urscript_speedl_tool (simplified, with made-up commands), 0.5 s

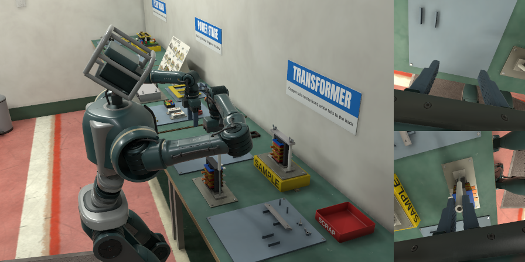R 60 728 1391, 0 100 0, -94 0 -34, 12. L -46 780 1744, 0 100 0, 34 0 -94, 67. Base. Camera 1776, -2 43 90, 100 4 0

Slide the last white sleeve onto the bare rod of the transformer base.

right: speedl(in_tool([-0.001, 0.000, 0.152, 0.00, 0.00, 0.00]), a=5)
right: rq_move(255)
left: speedl(in_tool([0.000, 0.000, 0.000, 0.00, 0.00, 0.00]), a=5)
left: rq_move(99)
set_base([0.000, 0.000, 0.000])
